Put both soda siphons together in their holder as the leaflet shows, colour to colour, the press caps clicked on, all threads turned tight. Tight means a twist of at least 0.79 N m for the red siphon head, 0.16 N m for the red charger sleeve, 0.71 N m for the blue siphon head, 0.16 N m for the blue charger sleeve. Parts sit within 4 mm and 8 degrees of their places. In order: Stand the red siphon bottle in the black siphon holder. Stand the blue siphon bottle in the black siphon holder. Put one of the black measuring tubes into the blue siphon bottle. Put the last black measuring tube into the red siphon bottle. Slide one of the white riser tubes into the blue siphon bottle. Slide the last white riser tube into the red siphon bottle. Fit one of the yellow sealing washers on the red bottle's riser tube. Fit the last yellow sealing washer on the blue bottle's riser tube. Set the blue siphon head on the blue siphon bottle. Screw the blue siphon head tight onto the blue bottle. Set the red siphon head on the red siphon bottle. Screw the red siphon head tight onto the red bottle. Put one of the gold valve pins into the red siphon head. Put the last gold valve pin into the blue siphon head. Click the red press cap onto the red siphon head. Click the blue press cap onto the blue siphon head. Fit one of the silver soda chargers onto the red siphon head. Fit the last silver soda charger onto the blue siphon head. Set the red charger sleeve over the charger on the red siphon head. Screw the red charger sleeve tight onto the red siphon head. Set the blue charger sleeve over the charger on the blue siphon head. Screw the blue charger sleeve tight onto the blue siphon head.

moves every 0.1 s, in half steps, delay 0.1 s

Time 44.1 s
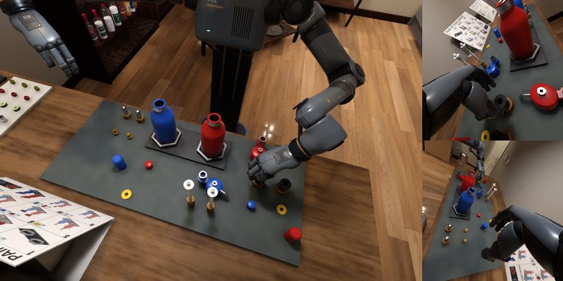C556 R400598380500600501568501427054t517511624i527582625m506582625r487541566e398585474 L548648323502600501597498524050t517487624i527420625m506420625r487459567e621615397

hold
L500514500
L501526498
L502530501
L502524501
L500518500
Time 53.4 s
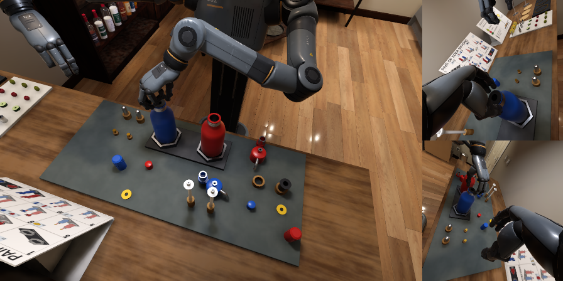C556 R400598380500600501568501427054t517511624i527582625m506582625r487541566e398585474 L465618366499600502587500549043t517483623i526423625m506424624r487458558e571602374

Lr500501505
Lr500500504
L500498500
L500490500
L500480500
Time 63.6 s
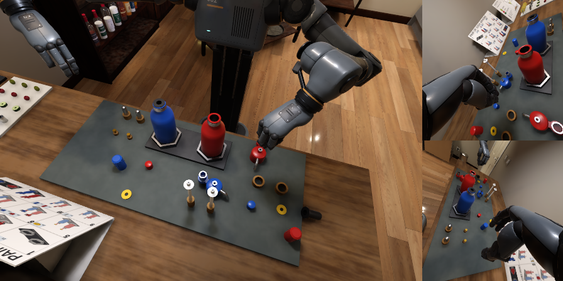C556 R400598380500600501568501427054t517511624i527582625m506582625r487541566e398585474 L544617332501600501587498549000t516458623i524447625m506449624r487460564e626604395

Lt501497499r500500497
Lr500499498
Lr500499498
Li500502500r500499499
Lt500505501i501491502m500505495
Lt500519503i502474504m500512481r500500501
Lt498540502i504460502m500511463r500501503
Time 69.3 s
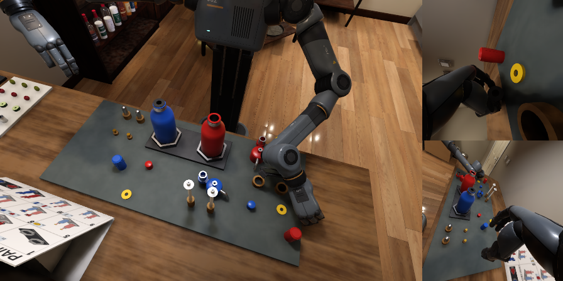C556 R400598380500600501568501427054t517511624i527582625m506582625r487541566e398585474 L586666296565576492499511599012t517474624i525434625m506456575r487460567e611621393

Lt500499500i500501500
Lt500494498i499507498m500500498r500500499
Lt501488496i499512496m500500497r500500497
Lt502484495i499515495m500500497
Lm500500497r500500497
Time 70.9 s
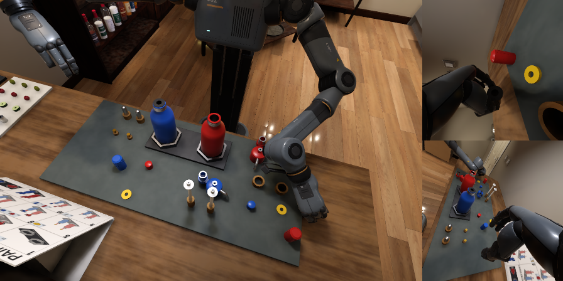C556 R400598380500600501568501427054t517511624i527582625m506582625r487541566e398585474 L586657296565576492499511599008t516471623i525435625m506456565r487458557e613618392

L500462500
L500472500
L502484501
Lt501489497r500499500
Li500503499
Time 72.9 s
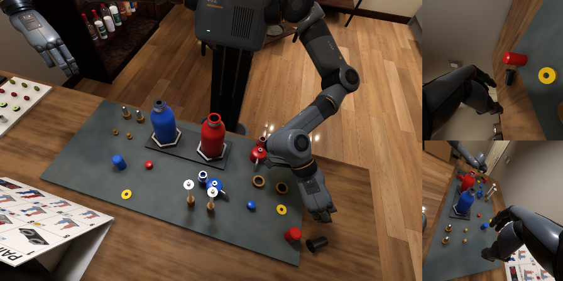C556 R400598380500600501568501427054t517511624i527582625m506582625r487541566e398585474 L586649296565576492499511599050t517489627i527410628m506435616r487460566e614616392

Lt500518496i501489497m500475504
Lm500490499
hold
hold
L502508462505486512500t500492502i500502501m500502500
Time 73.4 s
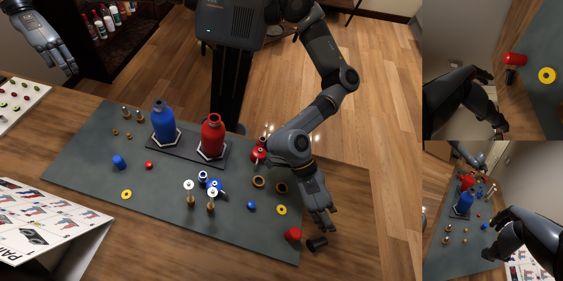C556 R400598380500600501568501427054t517511624i527582625m506582625r487541566e398585474 L586649296565576492499511599096t517512622i529394624m506394625r487460567e614616392

L504518429508474523500t500486502i499508501m500508500
L502520421509472525500t500483501i499511501m500512500
L501522432506476522500t500488500i499511500m500511500
L500518445503480520500t500490500i499507499m500512500
L502518458502484517500t500493500i499507499m500512500
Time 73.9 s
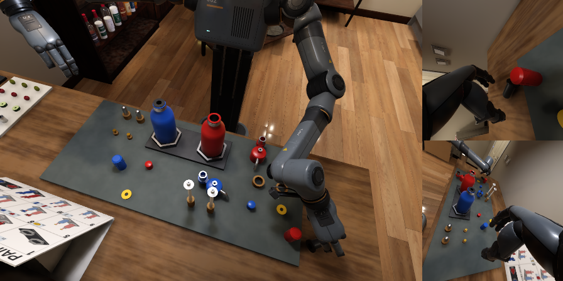C556 R400598380500600501568501427054t517511624i527582625m506582625r487541566e398585474 L587655279548587512475501597069t517494624i528408625m506408625r487460567e594612380

L502518471500490512500t500492500i499510500m500512500
L501518482i499511500m500505500
L499512490i500504500m500505500
Lt500502500m500501500
L500500500t500497500i500501500m500504500r500500499
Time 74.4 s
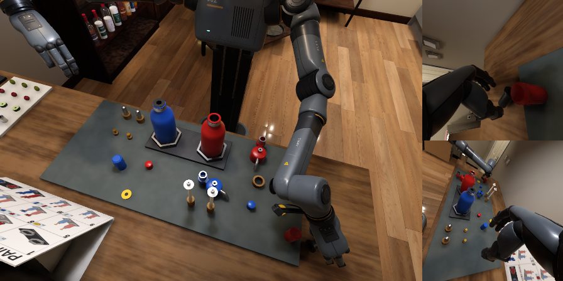C556 R400598380500600501568501427054t517511624i527582625m506582625r487541566e398585474 L587658274542589514470499595051t517486624i527419625m506419625r487460567e586610377

Lt500499500m500502500r500500499
Lt500496500m500503500
Lt500490499i500506499m500505499r500500498
Lt500501500i500501500m500499500r500500501
Lm500498500
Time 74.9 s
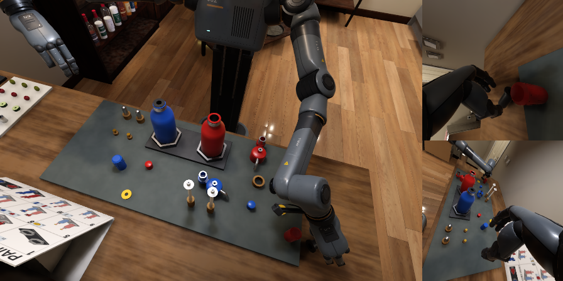C556 R400598380500600501568501427054t517511624i527582625m506582625r487541566e398585474 L587658274543589514470499596041t517480623i526423625m506424624r487460565e586610377

hold
hold
hold
L500520500
L502540501
L502542501
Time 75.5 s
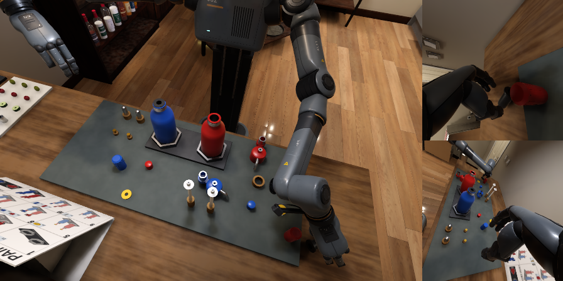C556 R400598380500600501568501427054t517511624i527582625m506582625r487541566e398585474 L587660274542589514470499596048t517486624i526421625m506421625r487460567e586610377

L500532500500498500500
L498524499
L500516500
hold
L502502501
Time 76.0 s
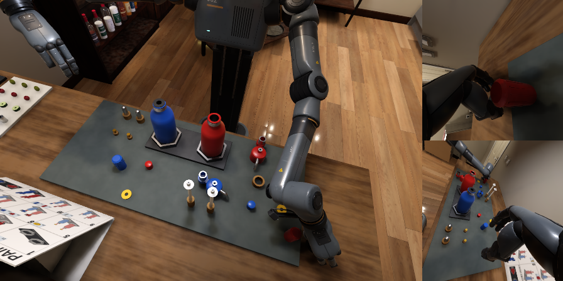C556 R400598380500600501568501427054t517511624i527582625m506582625r487541566e398585474 L587668274542589514469499595048t517486624i526421625m506421625r487460567e582612378

Lt500497500i500503500m500503500
Lt500494500i499506500m500505500
Lm500505500
Lt500495500i499506500m500505500
Lt500496500i499506500m500505500
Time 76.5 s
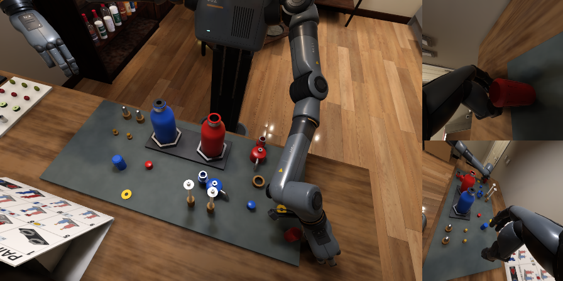C556 R400598380500600501568501427054t517511624i527582625m506582625r487541566e398585474 L587669274542589514470499595038t517481624i526426625m506426625r487460567e582612378

Lt500496500i499506500m500505500
Lt499496500i499506500m500505500
Lt499495500i499506500m500505500
Lt500495500i499507500m500505500
Lt500495500i499507500m500505500
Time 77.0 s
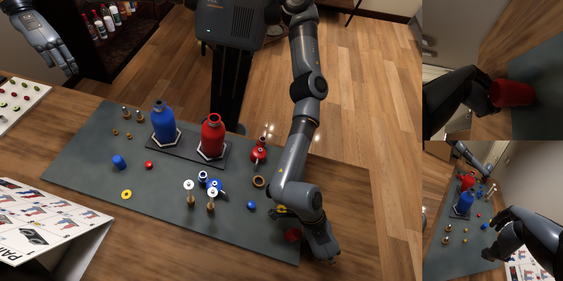C556 R400598380500600501568501427054t517511624i527582625m506582625r487541566e398585474 L587669274542589514470499595026t517476624i525435625m506433625r487460567e582612378

Lt500500499i500502499m500505500
Lt501495498i500505498m500501499
Lt502487497i499507498m500503498r500500498
Lt502479495i499510497m500506497r500500497
Lt502478495i499511497m500508497
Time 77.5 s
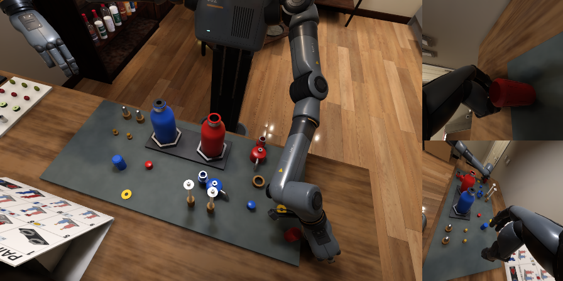C556 R400598380500600501568501427054t517511624i527582625m506582625r487541566e398585474 L587669274542589514470499595022t516475623i525437625m506436624r487460567e582612378

Lt502480495i499512496r500500497
Lr500500497
Lr500500497
Lr500500497
L500498500
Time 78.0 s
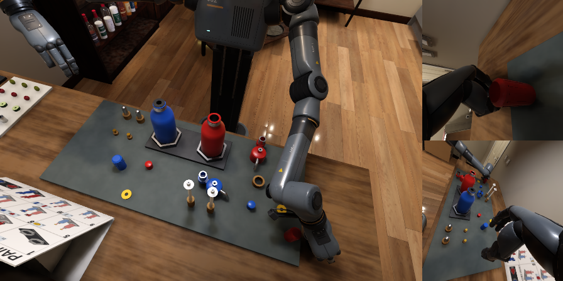C556 R400598380500600501568501427054t517511624i527582625m506582625r487541566e398585474 L587669274542589514470499595020t516473624i525437625m506436624r487460561e582612378

L500490500r500499497
L500478500
L500464500
L500456500t503481494r500499498
L500454500
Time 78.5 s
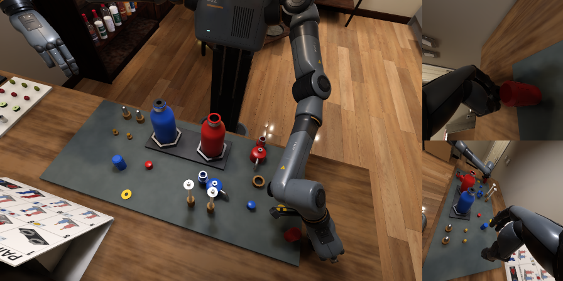C556 R400598380500600501568501427054t517511624i527582625m506582625r487541566e398585474 L587663274542590514469499595020t516473624i525437625m506436624r487459558e584611378

L499458502
L502464501
L500474500
L500486500
hold
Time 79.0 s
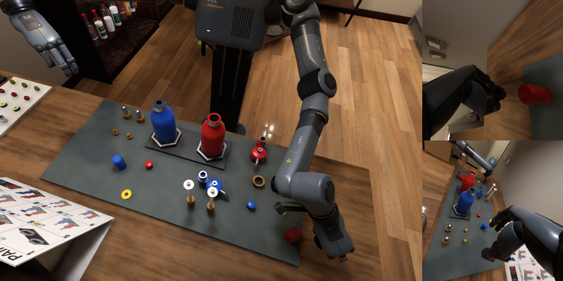C556 R400598380500600501568501427054t517511624i527582625m506582625r487541566e398585474 L587654274542590514470499595020t516473623i525437625m506436624r487458556e587609377

hold
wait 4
L500500516496506511500e549512515
L502498533495512522500
L508498548494514528500
L508498552493514533500
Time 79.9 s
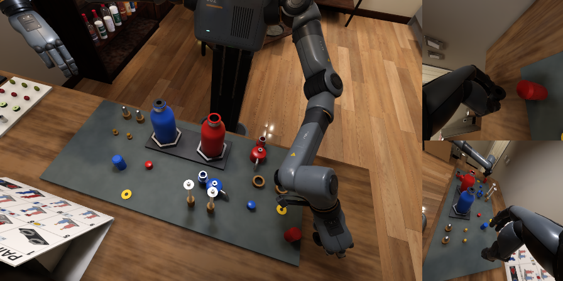C556 R400598380500600501568501427054t517511624i527582625m506582625r487541566e398585474 L586654277536593510474499597020t516473623i525437625m506436624r487458556e596612380

L505498553494516536500
L504498550496516537500
L504498550497516535500
L504498550497516535500
L506500551499516536500
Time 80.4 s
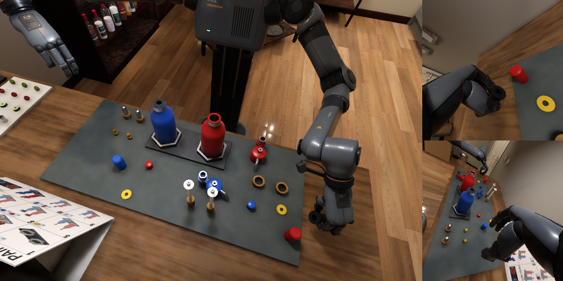C556 R400598380500600501568501427054t517511624i527582625m506582625r487541566e398585474 L586653291506600502489499599020t516473623i525437625m506436624r487458556e617619396

L506500551501518535500
L506500551501518535500
L504500550501516535500
L504502550503516536500
L504502550505516537500
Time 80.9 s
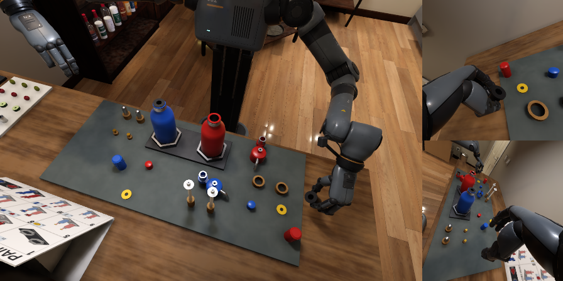C556 R400598380500600501568501427054t517511624i527582625m506582625r487541566e398585474 L586653305475597503505498600020t516473623i525437625m506436624r487458556e628623412

L504502548505516537500
L504502548506518535500
L504502548509518534500t504481495r500499500
L504504548509516534500
L504504548510516535500
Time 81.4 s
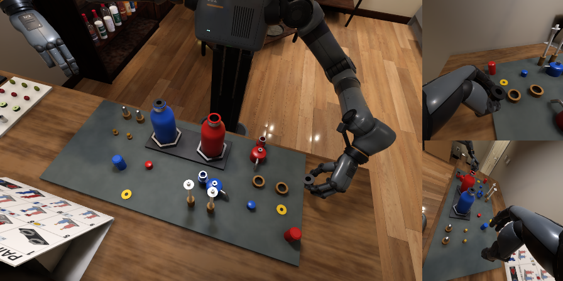C556 R400598380500600501568501427054t517511624i527582625m506582625r487541566e398585474 L586653318446583514522498598020t516473623i525437625m506436624r486458556e631627423

L504504548511518534500
L502506547511518534500
L502508547512516532500
L500510546511514526500
L499512543508510518500
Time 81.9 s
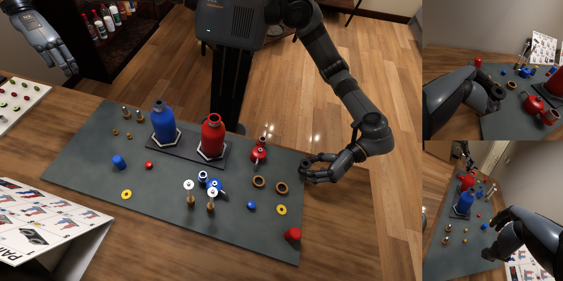C556 R400598380500600501568501427054t517511624i527582625m506582625r487541566e398585474 L586654332427561530537498593020t517473624i525437625m506437624r486457556e629631428

L501514532506504510500
L499516522503502504500
L500510512
hold
hold
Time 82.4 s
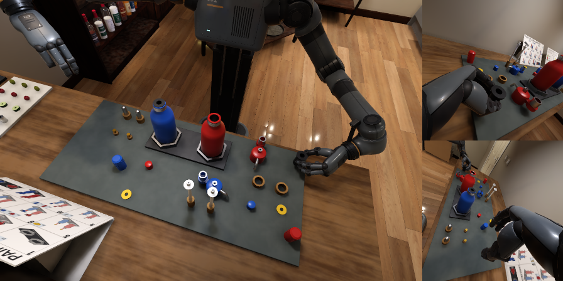C556 R400598380500600501568501427054t517511624i527582625m506582625r487541566e398585474 L585657340423553536541498591020t517473624i525437625m506437624r486457556e628634433

hold
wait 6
Lt502481495
hold
hold
L502516501
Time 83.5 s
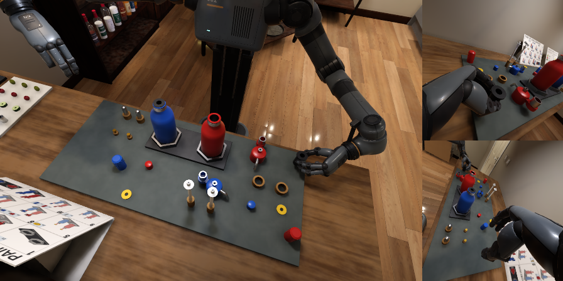C556 R400598380500600501568501427054t517511624i527582625m506582625r487541566e398585474 L585657340423553536541498591020t517473624i525437625m506437624r486457556e628634433

L503530499499500502500
L501526498
L500514500
L500506500
L500504500
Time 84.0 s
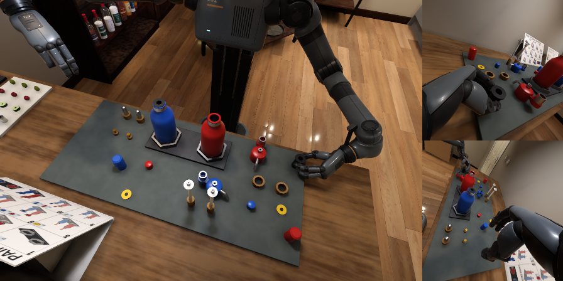C556 R400598380500600501568501427054t517511624i527582625m506582625r487541566e398585474 L586662339423552536541498591020t517473624i525437625m506437624r486457556e627635432

L500502500
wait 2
Lt501490498i500506498m500504499
Lt499500500i500501500m500501500
Lt500501500i500499500m500499500
Lt500501500i500498500m500498500
Lt500502500i500498500m500498500
Lt500502500i500497500m500497500
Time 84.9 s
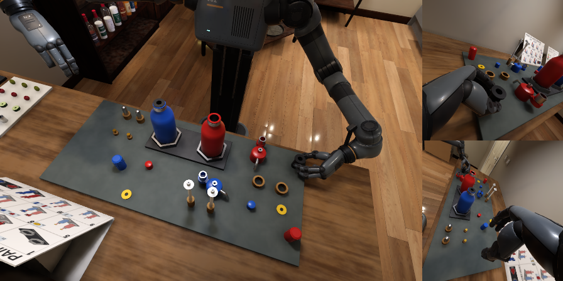C556 R400598380500600501568501427054t517511624i527582625m506582625r487541566e398585474 L586662339423552536541498591025t516476624i525435625m506434625r486457556e627635432

Lt500508500i501490500m500492500r500502504
Lt500511500i501486499m500487500r500503506
Lt500508500i501489499r500502507
Lr500501506
Lr500500504
hold
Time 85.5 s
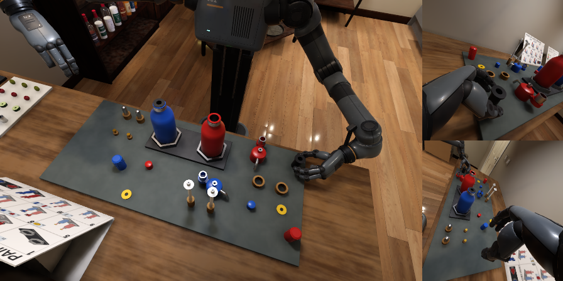C556 R400598380500600501568501427054t517511624i527582625m506582625r487541566e398585474 L586662339423552536541498591048t516486624i526421625m506421625r487460565e627635432

L505496498r500500501
L512490495r500500501
L518480492
L524470490
L524462490
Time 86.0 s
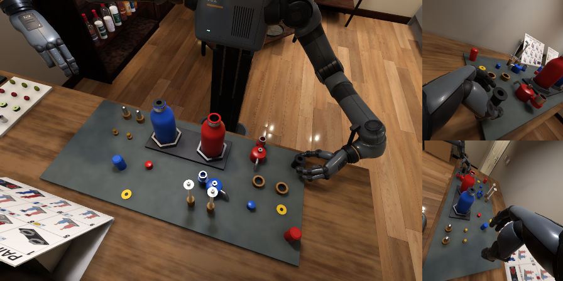C556 R400598380500600501568501427054t517511624i527582625m506582625r487541566e398585474 L588660338423553536541498591049t516486624i527421625m506421625r487460566e627634431

L518460492
L512462495
L506466497
L503478499
L502490501
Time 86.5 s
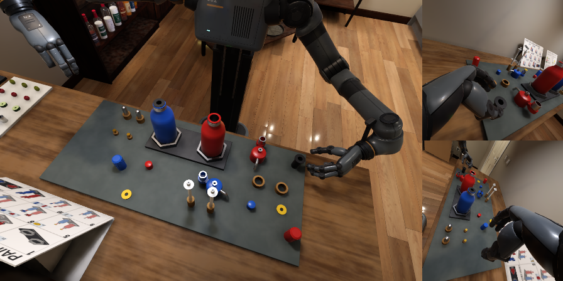C556 R400598380500600501568501427054t517511624i527582625m506582625r487541566e398585474 L592649336423553536541498591049t516486624i527421625m506421625r487460567e630631429

hold
hold
hold
hold
L492494502489502478500i500499500m500499500
L483488507478506456500
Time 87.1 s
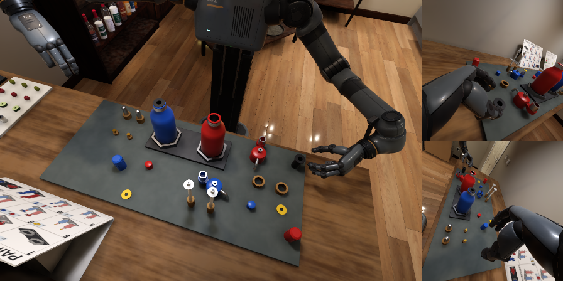C556 R400598380500600501568501427054t517511624i527582625m506582625r487541566e398585474 L592649336424554536541498591049t516486624i527421625m506421625r487460567e630630429

L478486511474508447500
L478488511474508447500e533464518
L478488511474506447500e532462517
L478492511473506449500
L477494513471508448500
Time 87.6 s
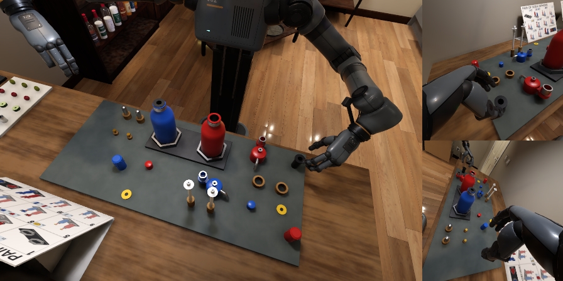C556 R400598380500600501568501427054t517511624i527582625m506582625r487541566e398585474 L588647338463590522547498588050t516486624i527420625m506420625r487460567e638622434

L477498513471508450500
L479504509475506459500
L485510507482504470500
L494508503489502483500
hold
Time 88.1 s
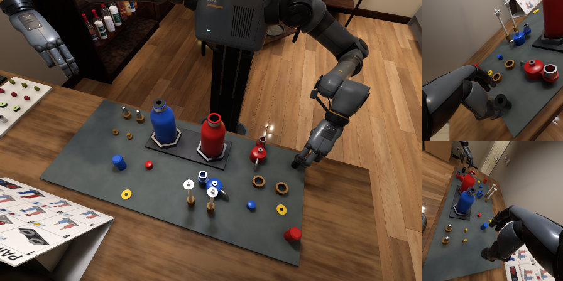C556 R400598380500600501568501427054t517511624i527582625m506582625r487541566e398585474 L584648340501600501551499586050t516486624i527420625m506420625r487460567e642616436

L500502500
L500500500
hold
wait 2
L499518502
L499534502
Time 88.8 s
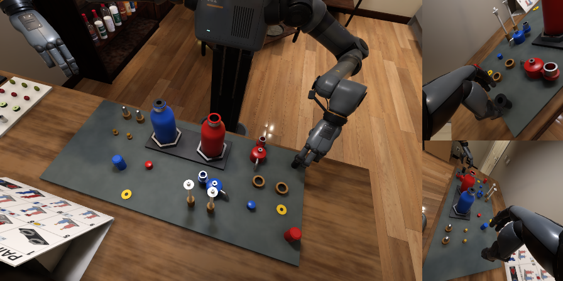C556 R400598380500600501568501427054t517511624i527582625m506582625r487541566e398585474 L584649340501600501551499586050t516486624i527420625m506420625r487460567e642616436

L499534502
L499526502
L500514500
L500504500
hold
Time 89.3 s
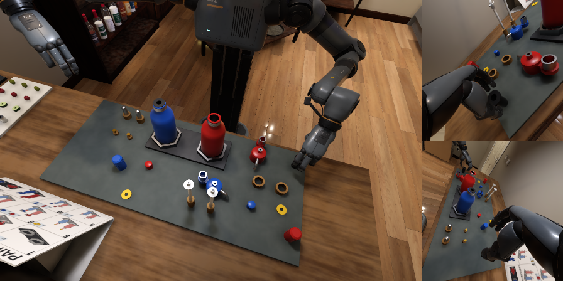C556 R400598380500600501568501427054t517511624i527582625m506582625r487541566e398585474 L584656341501600501551499586050t516486624i527420625m506420625r487460567e641618438

Lt501497500i500503500m500503500
Lt501495500i500505500m500505500
Lm500505500
Lt500495500i500505500m500505500
Lt500495500i500505500m500505500
Li500505500m500505500
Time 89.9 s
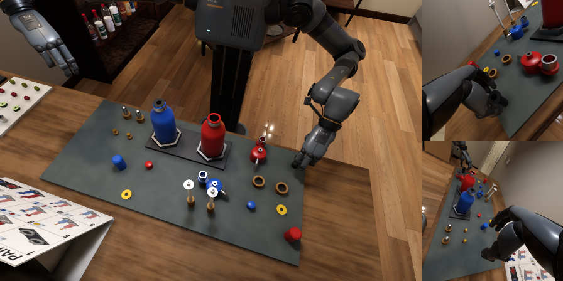C556 R400598380500600501568501427054t517511624i527582625m506582625r487541566e398585474 L584656341501600501551499586038t517481624i526426625m506426625r487460567e641618438

Lt500495500i500505500m500505500
Lt500495500i500505500m500505500
Lt500500499i500505500m500501500
Lt500497499i500501500m500502499
Lt500492498i500501499m500503498r500500499
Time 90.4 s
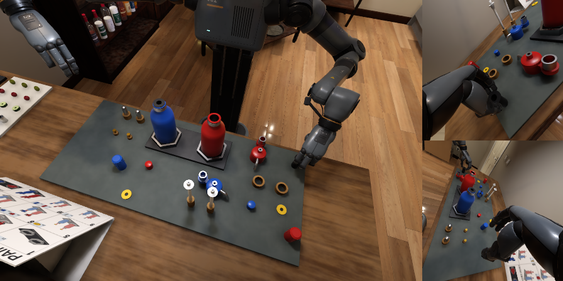C556 R400598380500600501568501427054t517511624i527582625m506582625r487541566e398585474 L584656341501600501551499586031t517478624i525432625m506431625r487460567e641618438

Lt501488498i500502499m500504498r500500497
Li500503499
Li500504499m500505499r500500497
Lr500500497
Lr500500497
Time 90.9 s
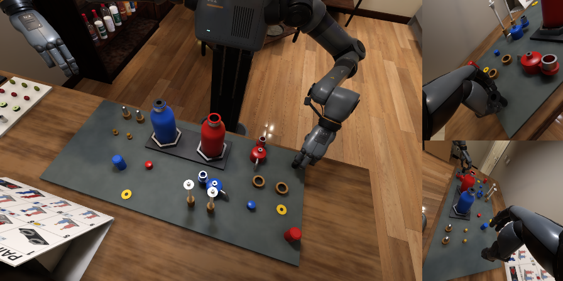C556 R400598380500600501568501427054t517511624i527582625m506582625r487541566e398585474 L584656341501600501551499586028t517476623i526431624m506430625r487460563e641618438

Lm500506498r500500497
L500498500r500500497
L500490500t500490498
L500478500r500499498
L500468500
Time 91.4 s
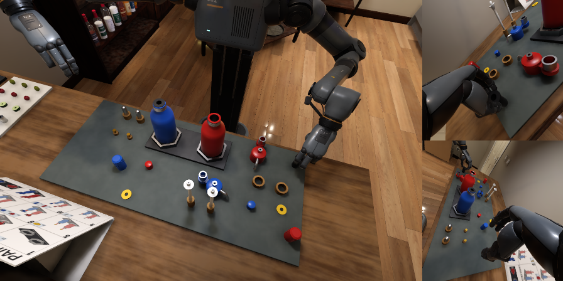C556 R400598380500600501568501427054t517511624i527582625m506582625r487541566e398585474 L584654341501600501551499586028t517476624i525431624m506431624r487460559e641618437

L500462500
L500458500t501490498r500499499
L497456501502502501500
L485460503503510499500
L468462505500520500500
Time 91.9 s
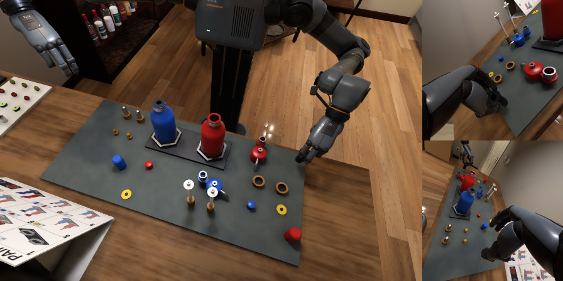C556 R400598380500600501568501427054t517511624i527582625m506582625r487541566e398585474 L584643341501600501552499585028t517476624i525431624m506431624r487458557e642615435

L452458508500528500500
L442448510502532501500
L432440513502538501500
L426432514502544501500
L422428514501546503500
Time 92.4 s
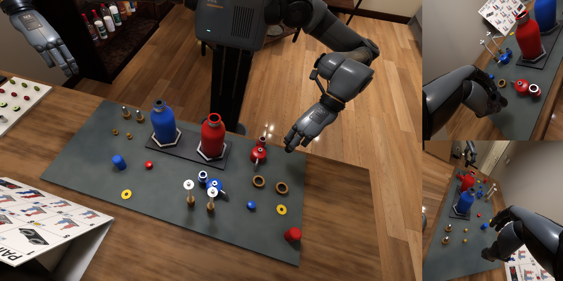C556 R400598380500600501568501427054t517511624i527582625m506582625r487541566e398585474 L569630343501600502575498566028t517476624i525431624m506431624r487458557e642610424

L420428513501546503500
L420428513502546501500
L420428513502544501500
L420428513501532503500
L420430513501518503500
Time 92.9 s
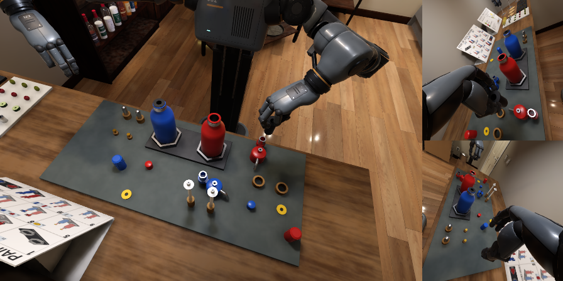C556 R400598380500600501568501427054t517511624i527582625m506582625r487541566e398585474 L547611347502600503595497530028t517476624i525431624m506431624r487458557e633602403

L416438516
L413450516500502500500
L416470516
L420490513
L430506512
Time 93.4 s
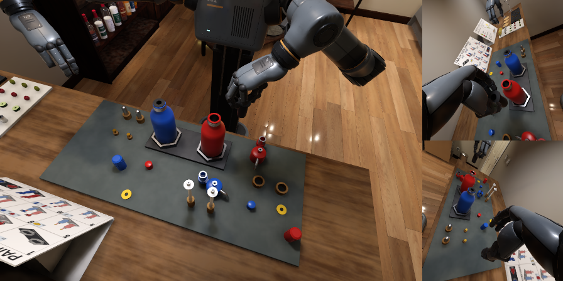C556 R400598380500600501568501427054t517511624i527582625m506582625r487541566e398585474 L525598351502600503597497524028t517476624i525431624m506431624r487458557e618595386

L440516510
L451520510
L461520508
L469516506
L477512505
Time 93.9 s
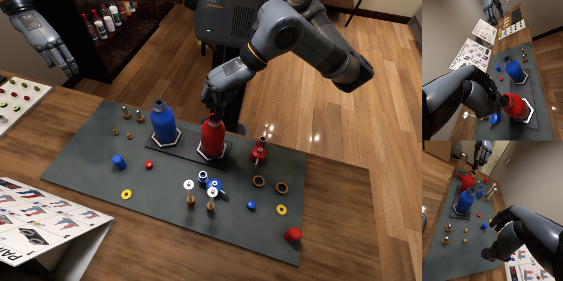C556 R400598380500600501568501427054t517511624i527582625m506582625r487541566e398585474 L510602353502600503597498525028t517476624i525431624m506431624r487458557e608597380

L489508503
L497502501499500502500
hold
L502500501
hold
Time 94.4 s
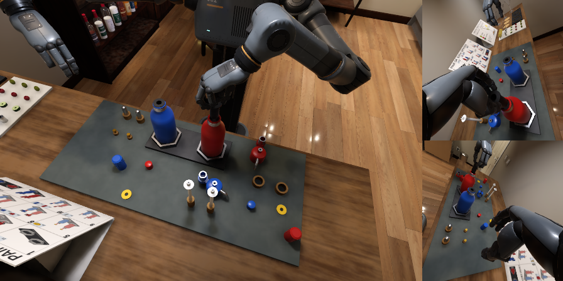C556 R400598380500600501568501427054t517511624i527582625m506582625r487541566e398585474 L508604353501600503597498525028t517476624i525431624m506431624r487458557e606598379

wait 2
L502504501497500501500
L502510501496500500500
L502512501
L502512501
L500512500
